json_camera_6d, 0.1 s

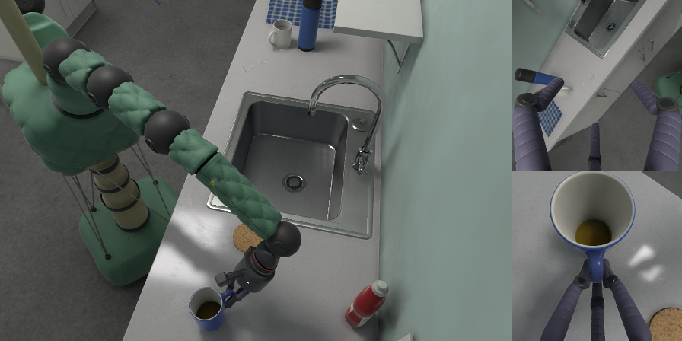R -63 319 924, -51 70 51, -78 -63 9, 16. L -285 -602 1255, 65 67 36, -59 74 -31, 102. Camera 1162, 1 -58 -81
{"right": {"position": [-0.063, 0.319, 0.924], "rotation": [-0.376, 0.348, -0.859, -0.775, -0.626, 0.086], "gripper": 0.016}, "left": {"position": [-0.285, -0.602, 1.255], "rotation": [0.478, 0.010, -0.878, -0.591, 0.743, -0.314], "gripper": 0.102}}

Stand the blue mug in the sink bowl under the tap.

{"right": {"position": [-0.063, 0.305, 0.904], "rotation": [-0.374, 0.345, -0.861, -0.773, -0.629, 0.084], "gripper": 0.000}, "left": {"position": [-0.285, -0.602, 1.255], "rotation": [0.477, 0.009, -0.879, -0.591, 0.743, -0.313], "gripper": 0.102}}
